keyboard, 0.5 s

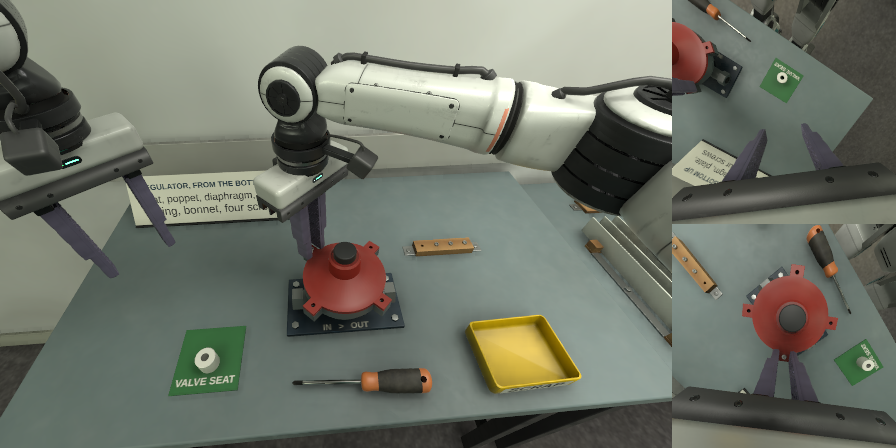R -41 379 318, 0 100 0, -65 0 -76, 19. L -267 311 252, 0 100 0, -71 0 -70, 64. Base. Head 0 46. Camera 488, 0 72 70, 100 0 0

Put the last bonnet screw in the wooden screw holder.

R> r7 x19
